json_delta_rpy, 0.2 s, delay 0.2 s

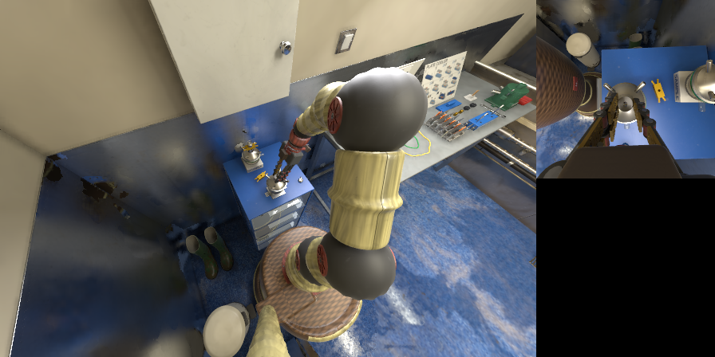R 418 -88 146, 0 35 -94, 100 0 0, 28. Camera 37 159 855, 47 -24 -85, -45 -89 0

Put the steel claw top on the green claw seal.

{"arm": {"position": {"x": -0.4, "y": -0.1, "z": -0.4}, "grip": 0.31}}
